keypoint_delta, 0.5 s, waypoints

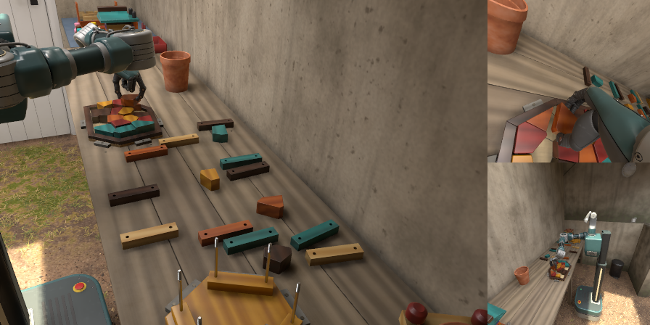R -364 547 1293, 0 100 1, 100 0 1, 48, tips 15 12 124, 24 78 126, 6 73 126, -10 42 56, -22 42 51. Base. Camera 625, 3 52 85, 100 -5 0

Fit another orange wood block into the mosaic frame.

R500511500515501500486501499t501510499i500495500m500495499r500500500l501500501 B500500500
